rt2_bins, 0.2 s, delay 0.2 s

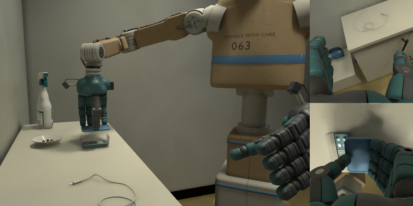R 334 -562 85, 0 0 -100, -71 -71 0, 45, tips 0 -40 181, 43 31 184, 14 31 184, -14 31 184, -43 31 184. L 583 51 106, 51 -76 -40, -86 -47 -19, 156, tips 0 97 180, 43 -93 184, 14 -93 184, -14 -93 184, -43 -93 184. Camera 1162 86 302, -90 -42 -14, -42 91 0

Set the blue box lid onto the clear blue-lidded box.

0 129 129 128 128 127 128 206 128 128 128 128 128 128 128 128 128 128 128 128 128 128 128 128 128 128 128 128 128 0 128 128 128 128 128 128 128 128 128 128 128 128 128 128 128
